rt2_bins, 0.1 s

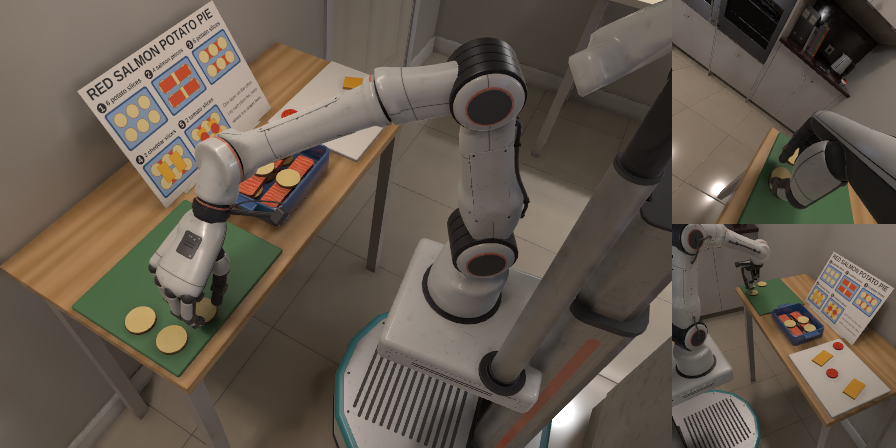R 486 309 55, 1 1 -100, 13 99 1, 15, tips 21 41 177, 22 92 178, 8 61 105, -14 57 94, -31 55 84. Base. Camera 97 678 909, 23 -59 -77, -92 -39 3

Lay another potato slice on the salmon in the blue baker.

0 126 127 123 128 128 128 227 128 128 128 128 128 128 128 128 128 128 128 128 128 128 128 128 128 128
